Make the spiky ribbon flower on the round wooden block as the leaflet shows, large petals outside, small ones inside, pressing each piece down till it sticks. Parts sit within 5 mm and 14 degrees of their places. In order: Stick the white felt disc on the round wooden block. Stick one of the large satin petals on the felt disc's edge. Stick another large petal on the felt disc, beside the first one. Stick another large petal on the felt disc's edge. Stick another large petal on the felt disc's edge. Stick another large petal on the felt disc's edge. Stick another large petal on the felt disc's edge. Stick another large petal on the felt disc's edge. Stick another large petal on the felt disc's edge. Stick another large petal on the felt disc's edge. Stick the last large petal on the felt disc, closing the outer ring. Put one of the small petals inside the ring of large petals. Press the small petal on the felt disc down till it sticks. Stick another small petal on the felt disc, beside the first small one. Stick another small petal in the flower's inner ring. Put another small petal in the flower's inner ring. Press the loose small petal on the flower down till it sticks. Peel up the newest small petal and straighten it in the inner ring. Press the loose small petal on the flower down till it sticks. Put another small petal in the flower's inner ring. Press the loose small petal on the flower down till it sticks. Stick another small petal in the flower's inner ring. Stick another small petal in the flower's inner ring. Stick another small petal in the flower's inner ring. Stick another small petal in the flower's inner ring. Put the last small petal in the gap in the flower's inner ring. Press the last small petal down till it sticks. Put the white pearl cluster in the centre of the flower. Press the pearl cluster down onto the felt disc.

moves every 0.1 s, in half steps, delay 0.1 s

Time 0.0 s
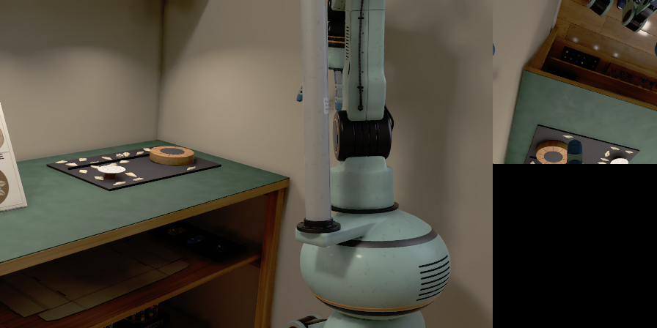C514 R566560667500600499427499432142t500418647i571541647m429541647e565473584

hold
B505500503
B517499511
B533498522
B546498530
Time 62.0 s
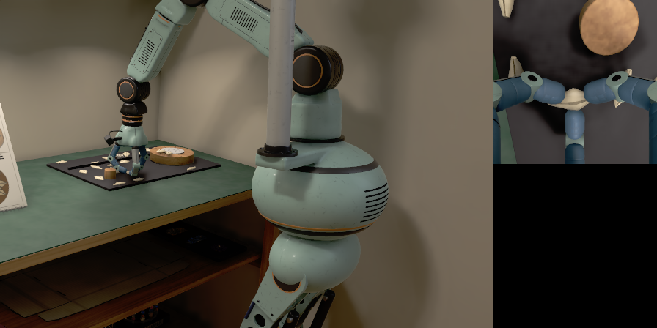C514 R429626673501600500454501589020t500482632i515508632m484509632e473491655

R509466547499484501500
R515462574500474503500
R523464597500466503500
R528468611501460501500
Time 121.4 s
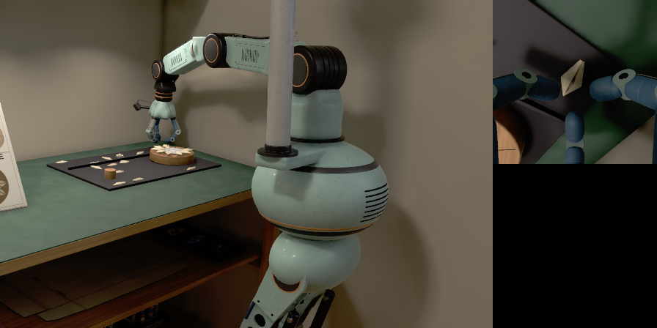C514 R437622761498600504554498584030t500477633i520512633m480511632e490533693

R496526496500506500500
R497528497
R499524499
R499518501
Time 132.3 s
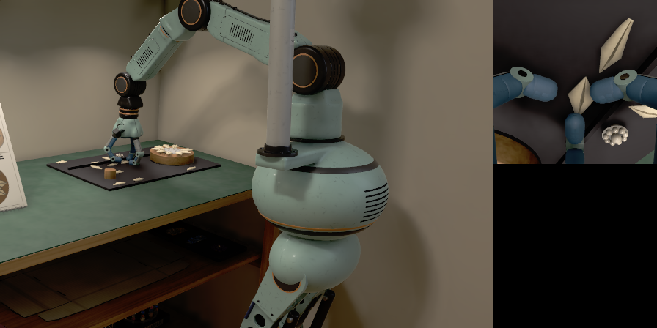C514 R419628705500600500423500564030t500475631i519511630m481511630e473507670

R499500501t500502502m500500503
Rt500498501i502501502m498501502
R506502497t500502499i497498499m502499500
R513502493t500504498i494496497m505498498
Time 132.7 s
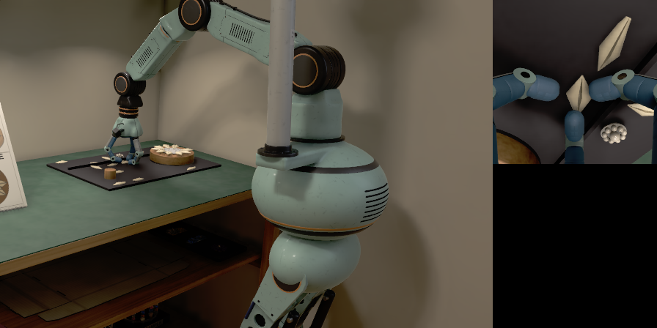C514 R419628705500600500423500564029t500476632i519511632m482510631e473508670

R516502490t500506498i493496496m506496498
R517502492t500502499i495498498m503498499
R517502492t500498502i503503502m495503504
R516500493t500494502i508506503m490506505
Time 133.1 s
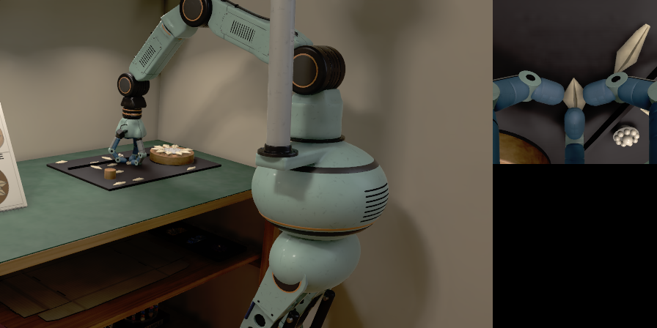C514 R423628703500600500423500564019t500480631i515509631m487508629e475504670

R511502495t500495502i509505503m488507505
Ri505502501m489505504
Ri501500500m491504504
Rm494503503
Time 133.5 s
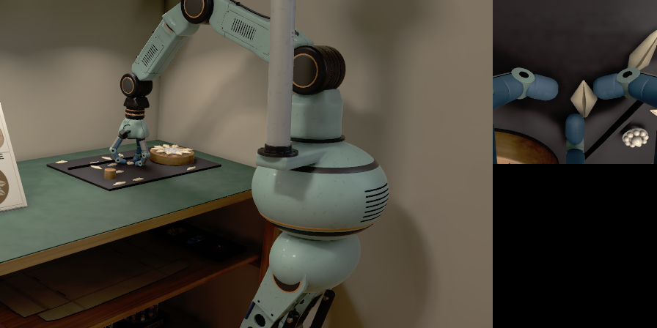C514 R425628702500600500423500564036t500475633i522513633m476514633e475503669

Rm499501501
Rm500500501
hold
Rm501500501
R500500500
R497494500m501500500
R496486501
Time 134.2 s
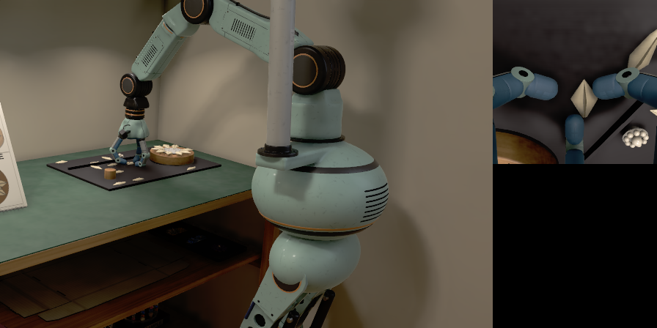C514 R425628702500600500423500564036t500475633i522513633m476513634e475503669

R496476501500504500500t500503498i494497497m506497496
R499466499500514500500t500508496i488493493m512493493
R499460496500536500500t500502499i496498498m504497498
R500462494500560500500t500505498i493496497m507496497
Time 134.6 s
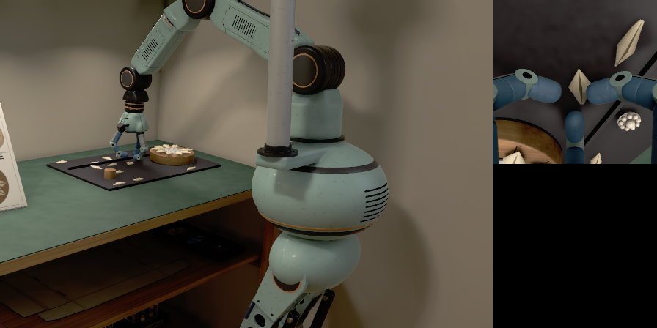C514 R424621702500600500432500574020t500480630i514508629m485509629e476498668

R499470493500574500500t500497503i506503504m495503504
R499478493500576500500t500497502
R499488496500560500500m495503503
R499496499500540500500
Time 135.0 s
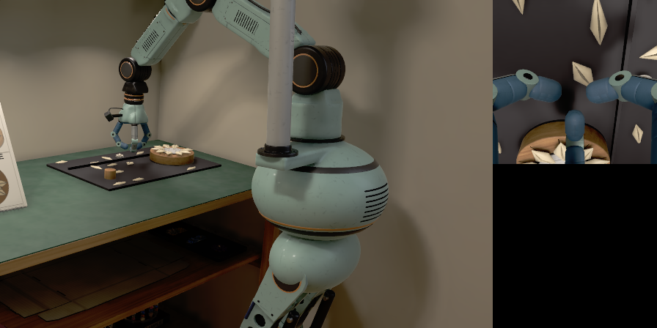C514 R424616701500600501478499597028t500478632i519511632m481511632e477494666

R499498499500520500500
hold
R500500500
hold
R500502503499496501500
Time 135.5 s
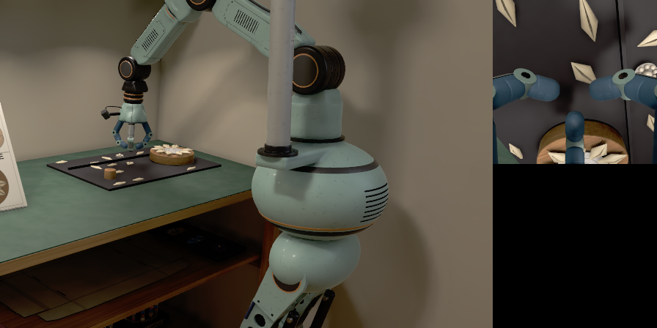C514 R424616701500600501487499599030t500477632i520511632m480511632e477494666

R498514510500480506500
R497530517501464510500
R497542511501472507500
R498546504
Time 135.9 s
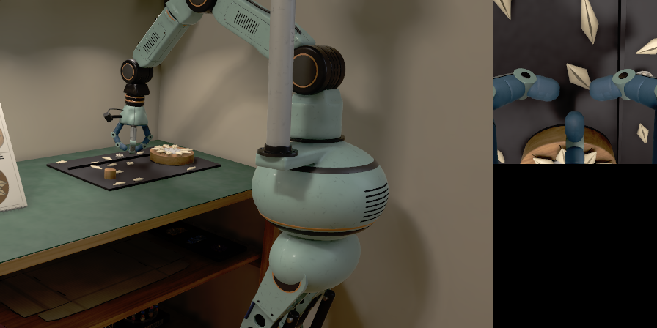C514 R423620703496600500470498595030t500477632i520511632m480511632e477498669

R500538500
R501528499500500500500
R500518500
R500512500
